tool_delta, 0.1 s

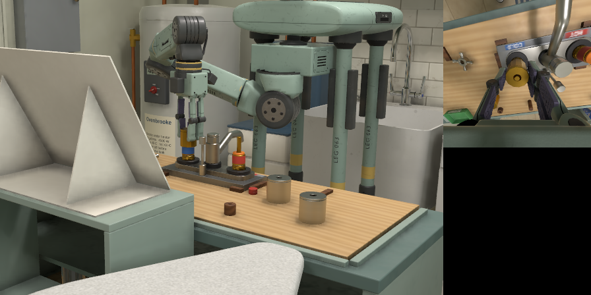R -77 295 1488, 0 100 0, 68 0 -73, 39. Camera 412, 0 22 98, 100 -2 0

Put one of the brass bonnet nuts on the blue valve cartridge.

R500500505500500500491
